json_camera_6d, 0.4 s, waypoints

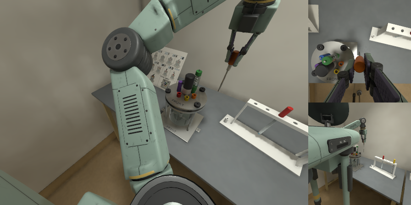R 273 -155 395, 15 60 79, 79 41 -46, 17. Base. Head 22 45. Camera 1351, 0 -71 -70
{"arm": {"position": [0.273, -0.155, 0.395], "rotation": [0.600, -0.687, 0.410, 0.786, 0.414, -0.459], "gripper": 0.017}, "base": [0.000, 0.000, 0.000], "head": [0.378, 0.778]}

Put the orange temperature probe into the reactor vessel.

{"arm": {"position": [0.184, -0.155, 0.407], "rotation": [0.415, -0.750, 0.515, 0.905, 0.284, -0.316], "gripper": 0.000}, "base": [0.000, 0.000, 0.000], "head": [0.378, 0.778]}
